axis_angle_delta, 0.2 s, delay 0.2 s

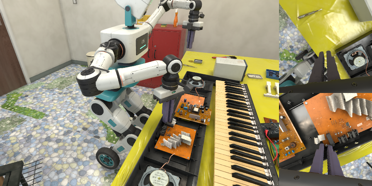R 403 -376 39, 0 1 -100, -60 -80 -1, 10. L 400 270 207, 0 0 -100, 91 -42 0, 8. Base. Camera 506 -974 516, -32 81 -50, 93 36 0

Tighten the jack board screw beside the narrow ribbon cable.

right position: 0.0 0.0 0.0; rotation: -0.04 0.03 -1.00 2.0; gripper: 0.6
left gripper: 0.9
base: 0.0 0.0 0.0
